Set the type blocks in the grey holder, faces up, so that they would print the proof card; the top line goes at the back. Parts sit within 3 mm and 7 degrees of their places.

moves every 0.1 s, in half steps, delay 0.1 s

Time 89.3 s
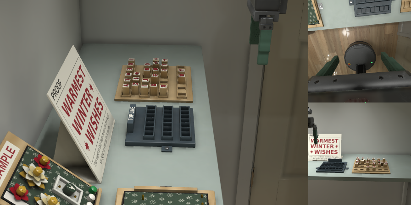C526 R553593501500600500504500600110e625478487

hold
B504497500
B513491500
R499500501 B525482500
B536474501
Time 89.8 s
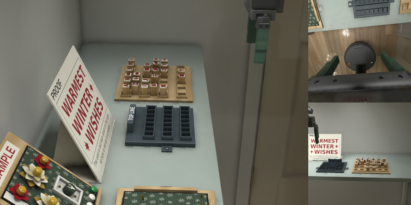C526 R549593504500600500504500600110e620478491

B544468501
B547466500
B547467500
B542470501
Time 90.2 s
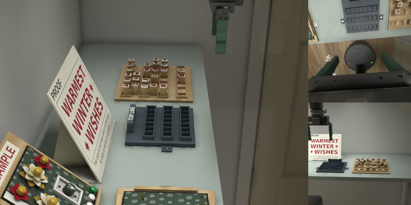C526 R529593520500600500504500600110e602478506

B534476501
B523484500
B510492500
hold
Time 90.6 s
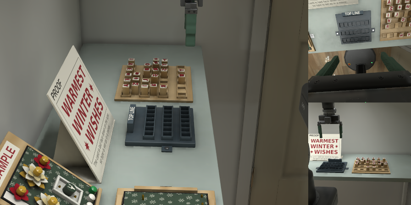C526 R519593528500600500504500600110e592478514

hold
hold
hold
hold
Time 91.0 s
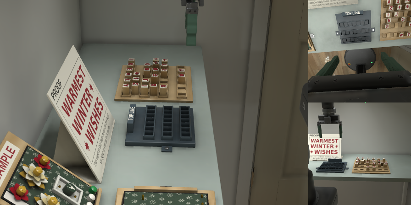C526 R519593527500600500504500600110e592478514

hold
R500494508500512500460
R497492520500530500460
R491494534500552500460
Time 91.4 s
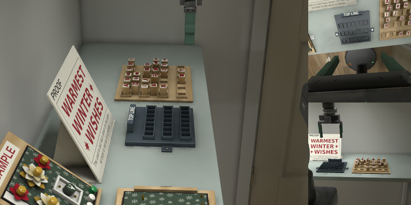C526 R519592529500600500514500599110e592478514

R487500545500570500500
R486504555500584500500
R486508560501592501460
R486510560501594501460
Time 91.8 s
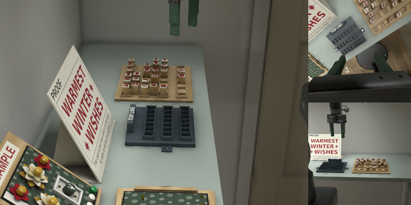C526 R516593540500600500567500574055e587479518

R486510560500594500471
R486512560500594500500
R486512560500594500500
R486512560501594501500
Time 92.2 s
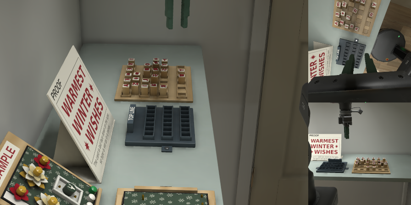C526 R512596553500600499599500514026e580482523

R483514560501594501500
R484516559500594500500
R486516560500594500500
R486518560501594499500
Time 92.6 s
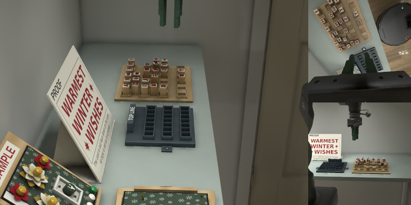C526 R509599566500600499585500447026e574486529

R484518559501594499500
R486520555501588501500
R489520552501580501500
R492520538501562501500
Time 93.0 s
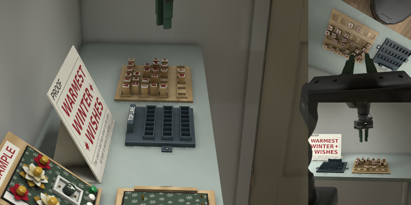C526 R505603579500600500536500407026e567490536

R495518524501540501500
R498510510501520501500
hold
R501498499500500500500
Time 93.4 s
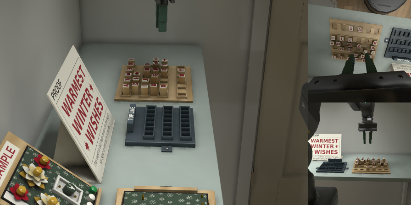C526 R504606582500600500517500401026e565492538

R503498497
R501502499
R501514504
R498534513
R495566524
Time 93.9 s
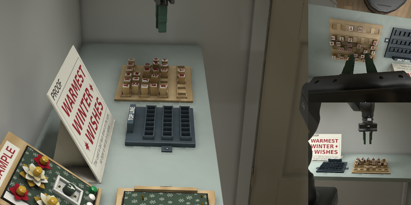C526 R504608583500600500517500401026e562494540

R492590532
R489602538
R491598537
R494576528
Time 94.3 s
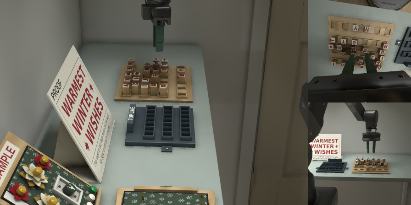C526 R502628590500600500517499401026e551506549

R497548517
R500520508
hold
R501498499
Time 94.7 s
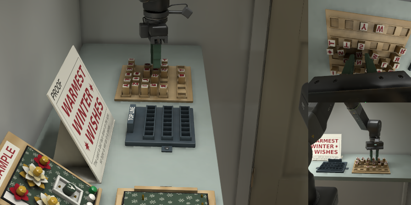C526 R501637594500600500517500401026e548510552

hold
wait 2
R503498497
R504496496
hold
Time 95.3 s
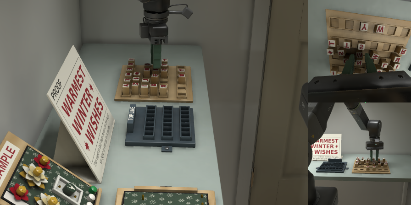C526 R501637594500600500517500402026e548510551

hold
hold
R499514499500502500500
R499528499500504500500
R500528500
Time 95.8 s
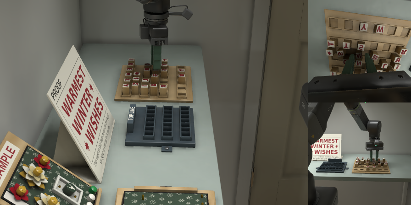C526 R501640594500600500516500401026e546512552

R501518499500502500484
R503508497
R503504497
hold
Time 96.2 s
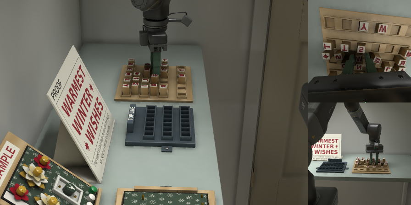C526 R501643594500600500515500401018e545513553

R501500499
hold
R501500499500500500493
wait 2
R501486499
R501472499
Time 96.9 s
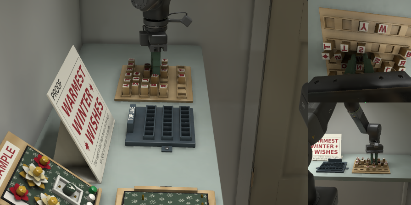C526 R501643593500600499515499401017e545513553

R501456499
R503450497501496501500
R502460490501486501500
R501476480500472500500
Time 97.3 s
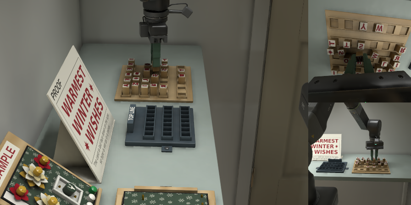C526 R501634593499600500517500402017e549508550

R500486465500450497500
R498488452500428500500
R497488442500414500500
R500490439500408500500
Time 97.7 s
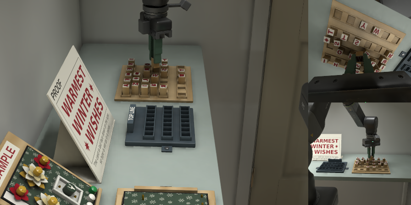C526 R500631586500600500556500417017e550505545

R499494438500406500500
R499496438499406501500
R499496438500406500500
R499496438500406500500
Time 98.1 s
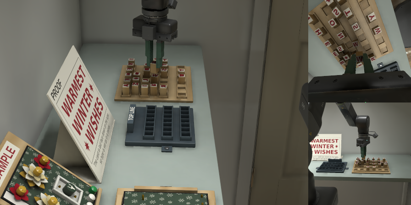C526 R500630573500600500596500472017e551502537

R499496438500404500500
R499498438500404500500
R499500438500406500500
R499500438499406499500
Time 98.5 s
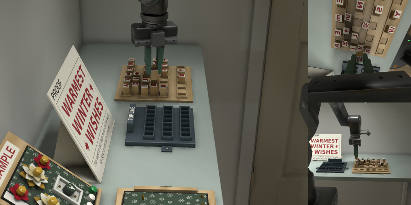C526 R499630559500600500591500541017e551500530

R497502439499406499500
R499502441500406500500
R500506442499410501500
R500506448499418501500
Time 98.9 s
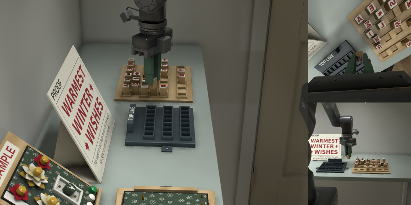C526 R499631547500600500544500590017e551499523

R500510462500438500500
R501510475500460500500
R502506487500480500500
hold
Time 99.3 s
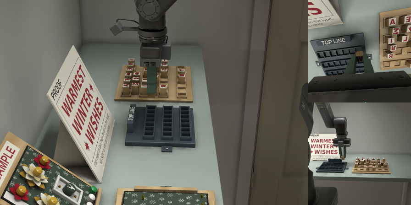C526 R498633539500600500505500600017e550500519

hold
hold
R501500499
hold
hold
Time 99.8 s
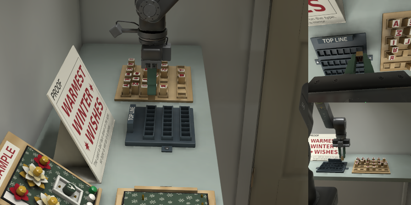C526 R498633539500600500504500600017e550500519

R501500501
hold
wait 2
R501510499
R501520499
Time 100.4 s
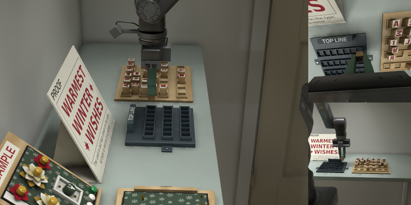C526 R498633539500600500504500600017e549500519

R501524499
R503522500
R503520500
R503518500
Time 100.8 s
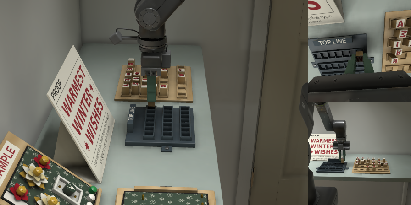C526 R498639539500600500504500600017e546503520

R501516499
R503514500
hold
hold
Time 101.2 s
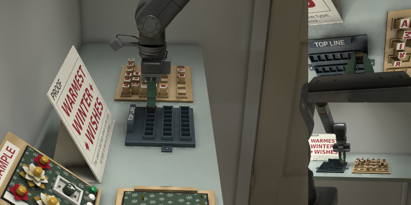C526 R498642539500600500504500600017e544505520

hold
R503498500500500500510
hold
hold
hold
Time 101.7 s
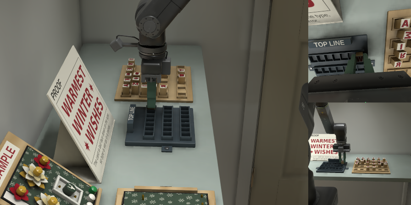C526 R498642539500600500504500600027e544505520

hold
hold
R501498499
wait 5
R501498501
hold
hold
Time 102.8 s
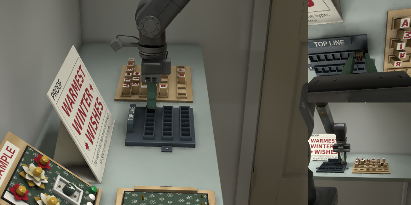C526 R498642539500600500504500600027e544505520

hold
R501480499
R501464501
R507462513
R512472530
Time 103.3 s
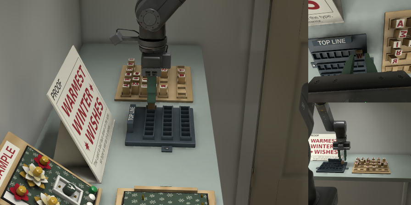C526 R499636540500600500504500600027e548501520

R520482553
R525490573
R528498581
R526504580
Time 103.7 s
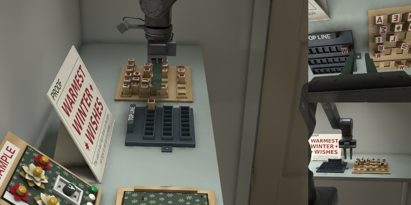C526 R503634554500600500504500600027e551500528

R520512561
R513518540
R509512519
hold
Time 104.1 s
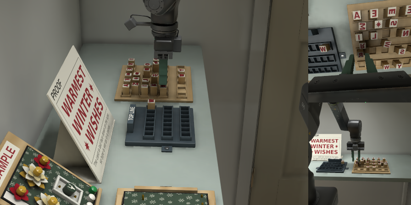C526 R506637564500600500504500600027e550502535

hold
hold
R500516497
R500530497500498500500
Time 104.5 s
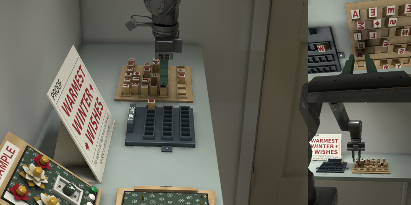C526 R506638564500600500504500600027e549502535

R500530500
R503518500500500500483
R501508499
R501504499
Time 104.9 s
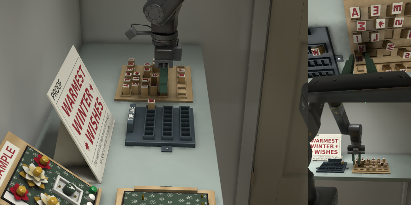C526 R506643564500600500503500600027e546505536

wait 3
R501500499500500500493
hold
hold
R501486499
R501472499
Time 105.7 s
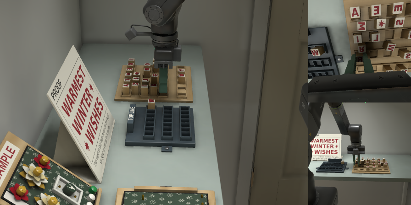C526 R506642564500600500503500600017e546505535

R503458500
R502450496
R498456480
R491470456
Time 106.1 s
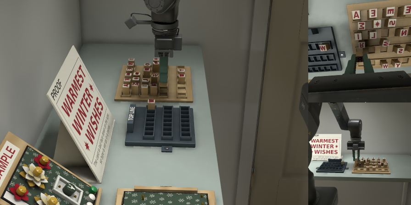C526 R506633562500600500503500600017e552500533

R482480423
R477486395
R475494380
R475502383
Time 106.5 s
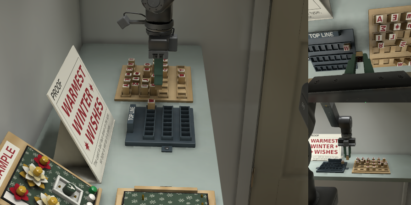C526 R501630542500600500503500600017e552498521

R480512409
R487516440
R494512473
hold
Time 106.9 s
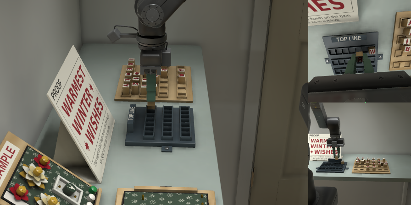C526 R498633528500600500503500600017e550499513

hold
R503498500
R501500499
R501510499
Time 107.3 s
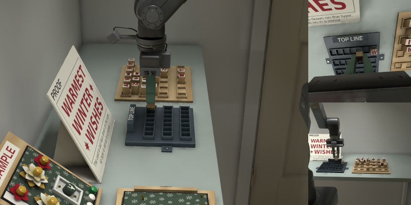C526 R498633528500600500503500600017e550499513

R503520500
R501524501
R501524501
R501520499
